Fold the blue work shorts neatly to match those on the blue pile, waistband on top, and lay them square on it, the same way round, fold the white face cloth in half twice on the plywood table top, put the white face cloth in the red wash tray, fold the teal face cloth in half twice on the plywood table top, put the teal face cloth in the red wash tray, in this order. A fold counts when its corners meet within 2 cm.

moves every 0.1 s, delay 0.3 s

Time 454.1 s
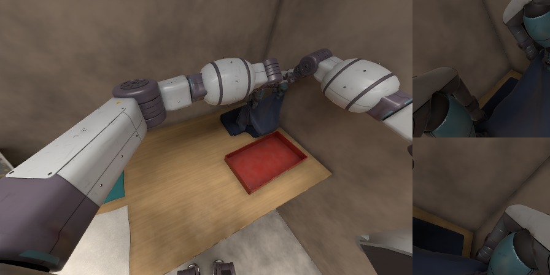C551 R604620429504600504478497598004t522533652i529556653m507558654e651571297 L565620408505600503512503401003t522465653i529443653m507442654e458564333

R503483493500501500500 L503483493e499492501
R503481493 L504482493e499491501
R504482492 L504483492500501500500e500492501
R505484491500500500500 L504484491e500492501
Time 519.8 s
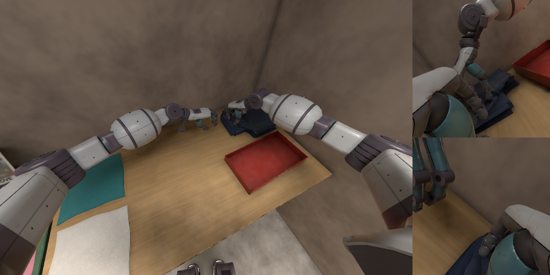C551 R545660418498600502440497580021t521529653i523587655m509554593e632593307 L510652397539591517417542464029t521467654i530417655m506417654e389602299

R500506500501501500500
R500506500
R500506500
R500506500
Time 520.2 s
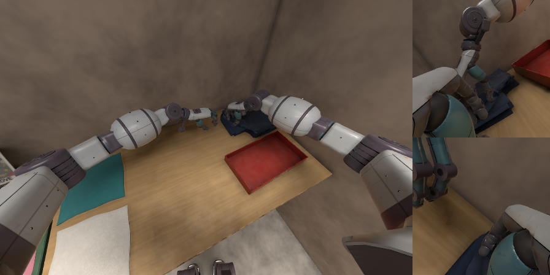C551 R545663418498600502440497580021t521529653i523587655m509554593e631594307 L510652397539591517417542464029t521467654i530417655m506417654e389602299

R500506500
R500507500
R500507501
R500500500
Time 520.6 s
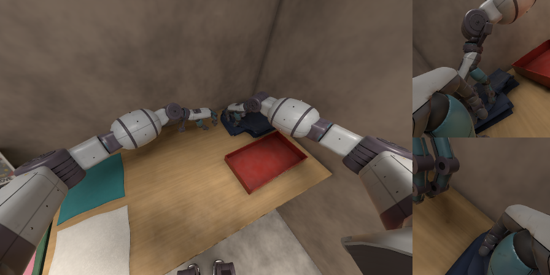C551 R545665418498600503441496581022t521529653i523587655m509554593e631595307 L510652397539591517417543464029t521467654i530417655m506417654e389602299

R500500500
Rt500500501
hold
Ri499501499
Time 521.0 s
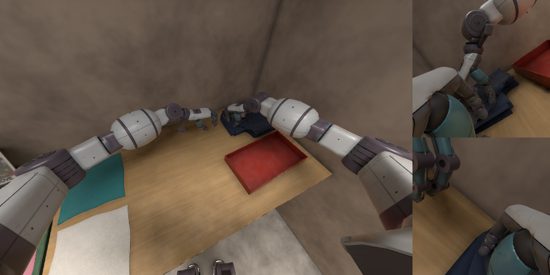C551 R545665418498600503441496581021t521529653i523587655m509554593e630596307 L510652397539591517417543464029t521467654i530417655m506417654e389602300

hold
hold
R500502501
R500503500i500500501
R500503500t499500499
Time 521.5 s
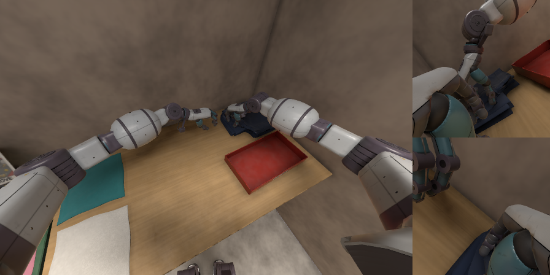C551 R545665418498600503441496581022t521529654i522588654m509554593e631596307 L510652397539591517417543464029t521467654i530417655m506417654e389602299

R500504500
Ri500499500
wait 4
R500504501
hold
hold
hold
R500503500
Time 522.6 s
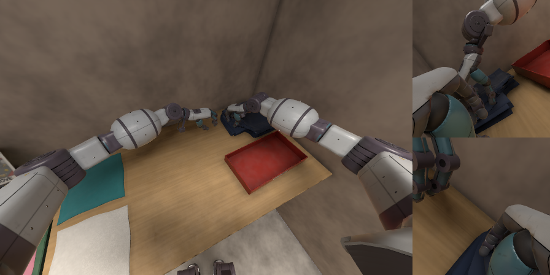C551 R545665418498600503441496581022t521528653i522587655m509554593e630596307 L510652397539590517417543464029t521467654i530417655m506417654e389602300

hold
Rt500501501
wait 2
Rt500503500i500497500
R499504501t500506500i500495500
R499504502t500507499i501495500
R499504503t500502499i501494500
R498504503i501494500
R498503503i500494500
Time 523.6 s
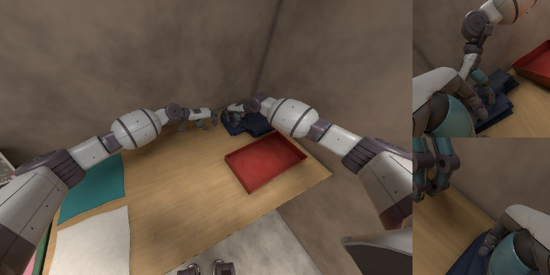C551 R545665418498600503441497581020t521529654i522585655m509554593e630596307 L510652397539590517417543464029t521467654i530417655m506417654e389602300

R498504502i500494500
R498504502t500501500i501494500
R499504502i501493500
R499504502i501493500
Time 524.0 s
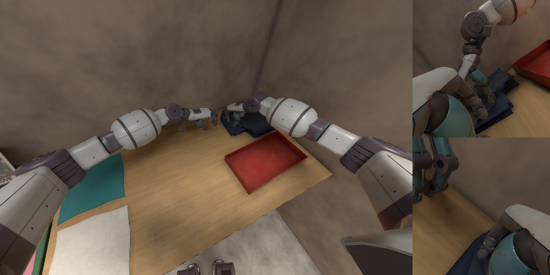C551 R545665419498600503441496581018t521529653i523579655m509554593e629596308 L510652397539591517417543464029t521467654i530417655m506417654e389602299

R499504502i501492500
R498504502i501492499
Ri501491498
R499504501t501506499i501494498m500500499
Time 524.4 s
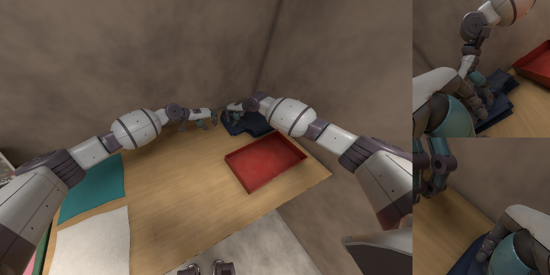C551 R544665420498600503441496581016t521528654i524573656m509554593e629596309 L510652397539591517417543464029t521467654i530417655m506417654e389602300

R498504502t502518497i503485495m500500497
R498504503t503529493i504477490m500499496
R498503503t504532490i505475487m500499496
Rt503528491i504479489m500500496
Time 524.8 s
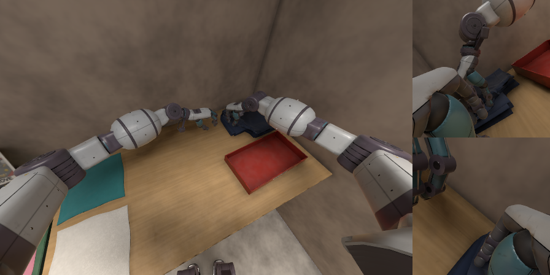C551 R543665421498600503441496581011t521527654i525564655m509554593e628596309 L510652397539591517417543464029t521467654i530417655m506417654e389602300

R499503501m500500496
R499504500t503528491i504478488m500500496
Rt504529490i505476487m500500496
Rt504531490m500500496
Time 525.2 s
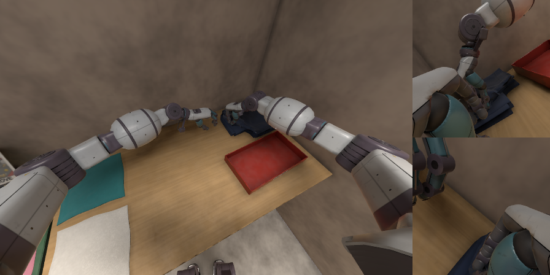C551 R543666421498600503441497581000t521537652i526556652m509553588e627596310 L510652397539591517417543464029t521467654i530417655m506417654e389602299

Rm500500496
Rm500501497
R500504501500500500500m500501498
Rt504531489m500502498
